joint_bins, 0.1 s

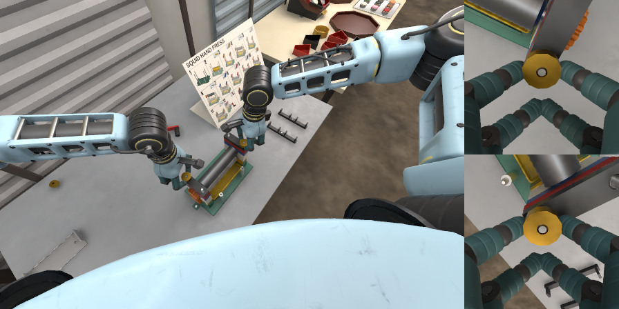R joints 103 40 -118 115 90 -68 62, 409 -132 181, 0 0 -100, 98 19 0, 21, tips 18 -18 130, 19 20 130, -19 4 130, -19 -5 130. L joints 90 41 -106 128 -99 77 -117, 336 99 181, 0 0 -100, -91 42 0, 21, tips 19 19 130, 19 -19 130, -19 -5 129, -19 5 129. Torso joints 841. Base. Camera 117 -13 672, 46 -10 -88, -21 -98 0

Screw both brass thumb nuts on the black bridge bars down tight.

128 129 128 130 127 128 140 15 128 128 128 128 128 128 128 128 128 128 128 128 128 128 128 128 128 128 128 14 128 128 128 128 128 128 128 128 128 128 128 128 128 128 128 128
